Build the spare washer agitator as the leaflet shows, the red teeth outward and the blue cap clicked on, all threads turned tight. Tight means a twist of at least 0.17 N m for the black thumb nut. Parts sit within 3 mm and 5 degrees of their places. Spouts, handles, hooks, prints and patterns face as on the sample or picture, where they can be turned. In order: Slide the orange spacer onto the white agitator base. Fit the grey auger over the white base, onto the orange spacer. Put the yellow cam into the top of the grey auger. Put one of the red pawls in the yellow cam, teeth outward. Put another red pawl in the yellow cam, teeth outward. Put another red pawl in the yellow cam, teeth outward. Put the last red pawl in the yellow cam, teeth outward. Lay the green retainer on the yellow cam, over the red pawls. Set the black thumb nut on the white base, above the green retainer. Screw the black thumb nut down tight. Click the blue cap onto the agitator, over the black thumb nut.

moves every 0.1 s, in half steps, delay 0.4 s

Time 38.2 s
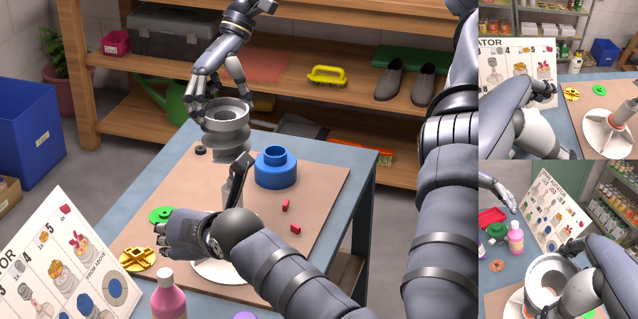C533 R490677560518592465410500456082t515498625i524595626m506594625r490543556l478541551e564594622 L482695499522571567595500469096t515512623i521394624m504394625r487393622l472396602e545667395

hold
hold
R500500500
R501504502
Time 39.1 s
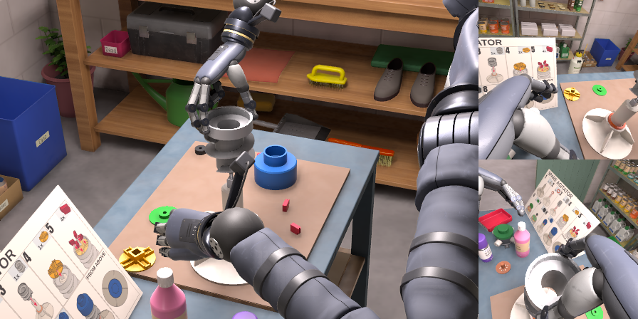C533 R491680558518592464411500455082t515498625i524595626m506594625r490543556l478541551e562596622 L482695499522571567595500469096t515512623i521394624m504394625r487393622l472396602e545667395

R501536502
R501526502
R502520499
R502524499t501516502i499492501l500501499
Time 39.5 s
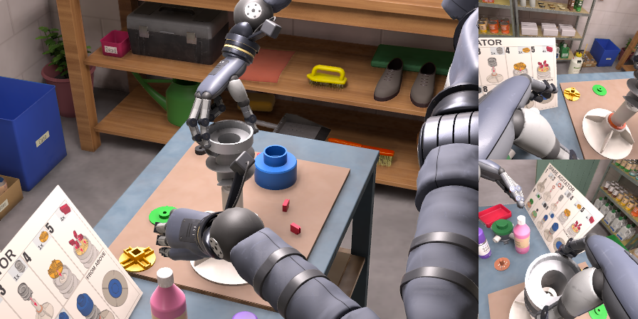C533 R491689558518591464411500455082t515498625i524595626m506594625r490543556l478541551e559601623 L482695499522571567595500470096t515512623i521394624m504394625r487393622l472396602e545667395

R500530500501500502500
R500538500
R500542500
R501546502
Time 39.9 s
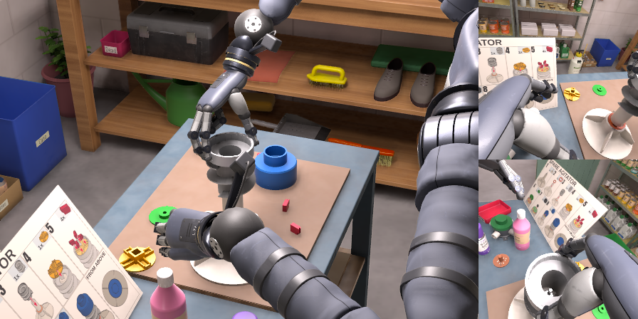C533 R491694558518591464411500455082t515498625i524595626m506594625r490543556l478541551e557604624 L482695499522571567595500470096t515512623i521394624m504394625r487393622l472396602e545667395

R501544502
R500540500
R500532500
R502524499
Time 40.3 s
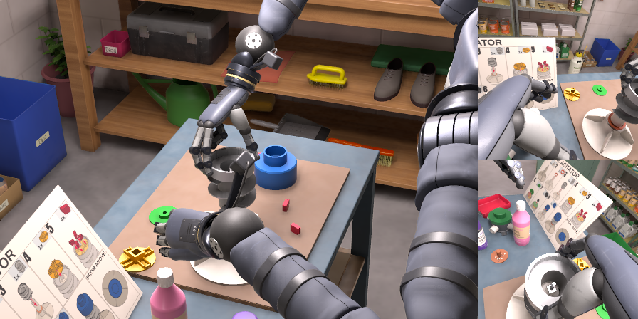C533 R491702558518592464411500455082t515497625i523595626m506594625r490543556l478542551e554609625 L482695499522571567595500470096t515512623i521394624m504394625r487393622l472396602e545667395

R500516500
R500510500
R500506500
hold
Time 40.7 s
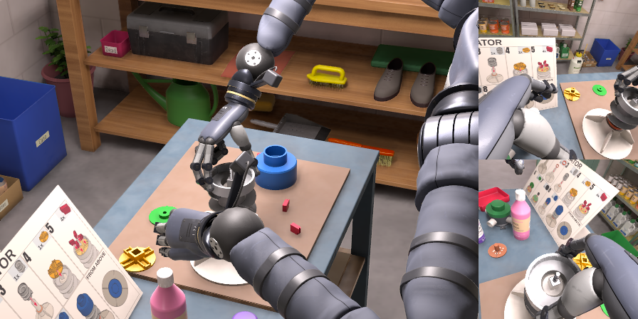C533 R491711558518592464411500455082t515497625i523595626m506594625r490543556l478542551e551616625 L482695499522571567595500470096t515512623i521394624m504394625r487393622l472396602e545667395

hold
hold
Lm500501500
Li498500500m500515500r500508501l500501501
